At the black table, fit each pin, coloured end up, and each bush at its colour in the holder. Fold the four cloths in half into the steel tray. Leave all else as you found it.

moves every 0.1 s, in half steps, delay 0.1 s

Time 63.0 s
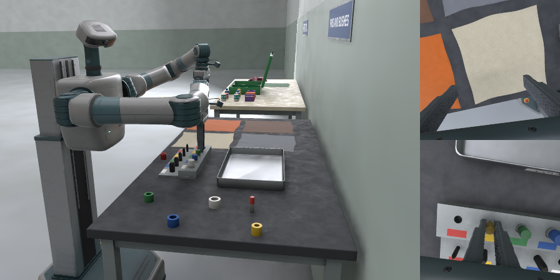C516 R490621639500600500483500401016e480559555 L490587729500600500474500403128e442549792

hold
hold
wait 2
R498498498500500500522
hold
hold
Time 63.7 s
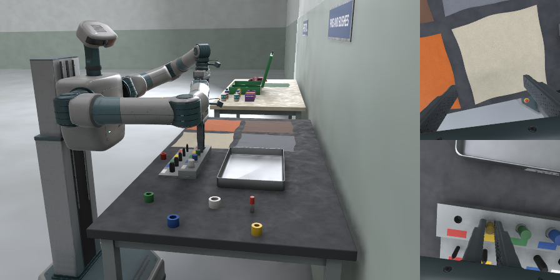C516 R490621639500600500483500401033e480559555 L490587729500600500474500403128e442549792

hold
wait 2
R498486500
R498468498
R499442494
R502424484
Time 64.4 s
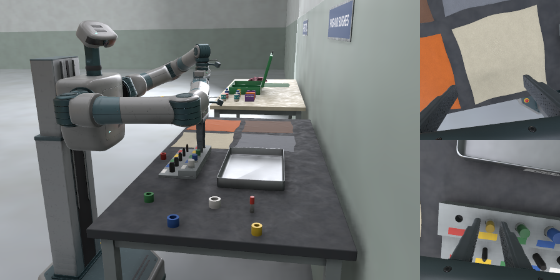C516 R490618639500600500483500401038e480558555 L490587729500600500474500403128e442549792

R512430453
R524448417
R533470386
R540486372
R541494365
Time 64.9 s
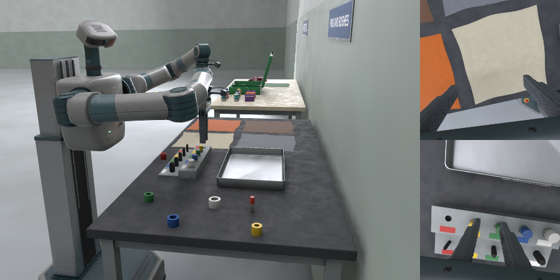C516 R494608626500600500483500401038e477552546 L490587729500600500474500403128e442549792

R541498365
R541498365
R541498365
R541500363e450502414
R541500363
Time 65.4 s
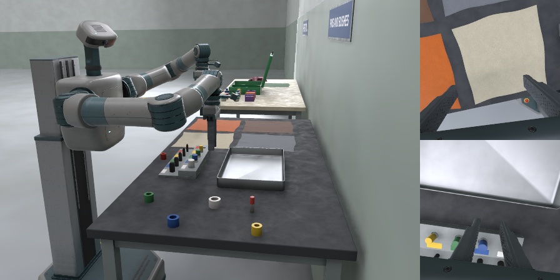C516 R503607600500600500483500401038e468554526 L490587729500600500474500403128e442549792

R541498363500500498500
R541498365
R541498365
R541500365
R541500363
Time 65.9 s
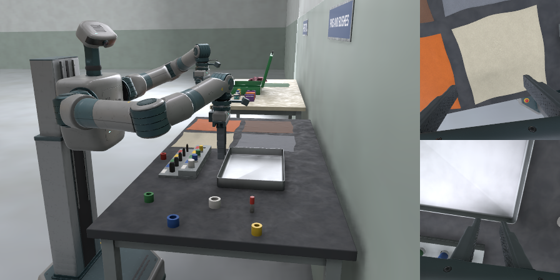C516 R512607573500600501483501401038e458555511 L490587729500600500474500403128e442549792

R541498363
R541498365
R541498365e473498472
R541500365e478494478
R541498365
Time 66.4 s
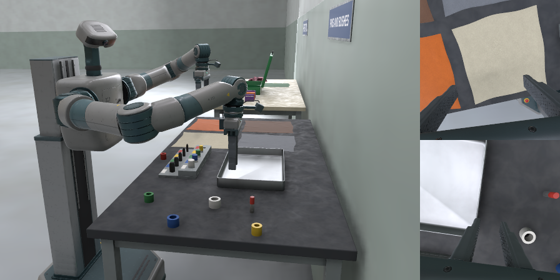C516 R521608547500600501483501401038e451556502 L490587729500600500474500403128e442549792

R541498365
R540500370
R537506382
R532516396
R523528423
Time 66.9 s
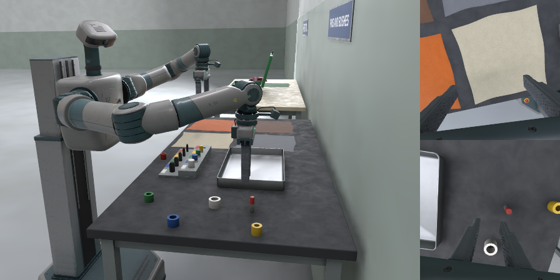C516 R529608521500600501483501401038e448556500 L490587729500600500474500403128e442549792

R515538446
R507540471
R505534485
R501520494
hold
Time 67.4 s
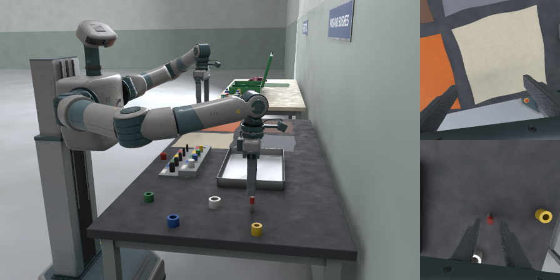C516 R532615512500600501483501401038e448559500 L490587729500600500474500403128e442549792

R498502500
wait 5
R498498502
hold
hold
R498504500
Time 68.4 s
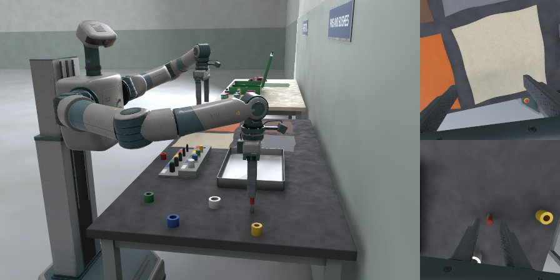C516 R532616513500600500483500401038e448559500 L490587729500600500474500403128e442549792

R498512500
R498522500
R500530500e504510504 Le504500498
R500532500
R500528498
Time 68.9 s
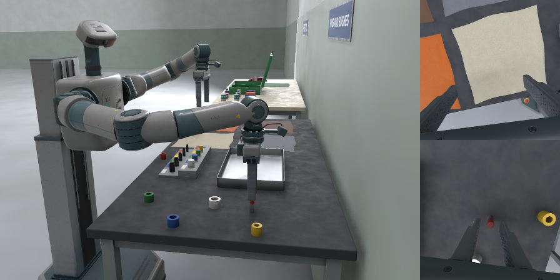C516 R532619513500600500483500401038e448561500 L490587729500600500474500403128e442549792

R498522498
R498516498
hold
hold
hold
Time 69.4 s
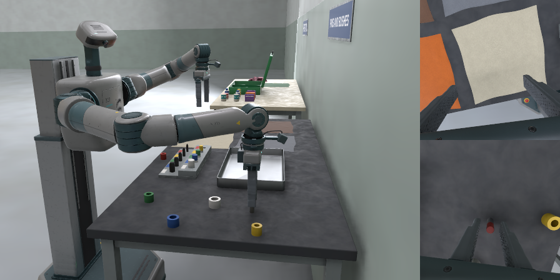C516 R533624513500600500483500401038e448563500 L490587729500600500474500403128e442549792

R498498500500500500462
hold
hold
hold
hold
